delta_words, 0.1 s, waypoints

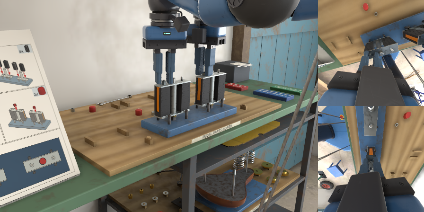R 124 167 860, 0 100 0, -80 0 60, 18. L 13 166 758, 0 100 0, 98 0 22, 17. Base. Camera 311, 0 30 95, 100 -1 0

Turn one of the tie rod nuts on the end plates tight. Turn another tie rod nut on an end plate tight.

R up 1 ccw 41 L down 1 ccw 24 close 11 B501501500
